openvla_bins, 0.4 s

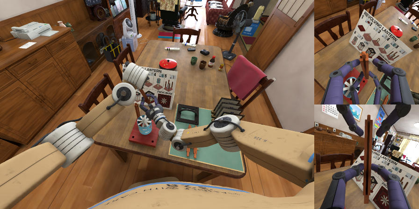R -66 -39 678, -48 -67 57, 84 -54 7, 11, tips 0 -12 145, 0 15 146. L -96 -104 625, -12 -5 99, 84 -54 7, 30, tips 0 23 146, 0 -24 146. Base. Head -9 51. Camera 1506, 0 -63 -78

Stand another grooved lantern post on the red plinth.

128 128 128 128 128 128 1 128 128 128 128 128 128 128 128 130 128 128 128 36 128 124 128 128 132 128 128 128 128 128 128
